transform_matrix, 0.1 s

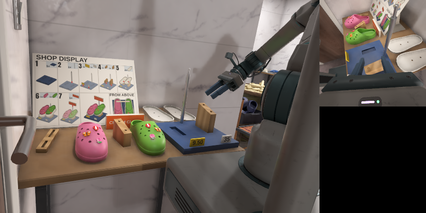R 524 -118 980, 13 74 -66, 98 -18 -1, 50. Camera -249 420 1159, 89 -36 -27, -35 -93 11
matrix: 0.129 0.983 0.127 0.524 0.647 -0.181 0.741 -0.118 0.752 -0.013 -0.659 0.980; gripper: 0.050

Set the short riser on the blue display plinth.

matrix: 0.242 0.940 0.240 0.520 0.627 -0.341 0.701 -0.095 0.741 -0.019 -0.671 1.006
